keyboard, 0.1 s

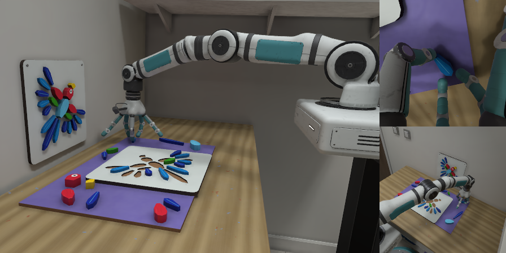R -220 313 1134, 0 100 0, -11 0 99, 44, tips 0 -30 147, 111 -36 131, 18 24 147, -18 24 147, -113 -36 129. Base. Camera 350, 1 23 97, 100 -5 0

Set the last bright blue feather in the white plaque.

> f3 x1
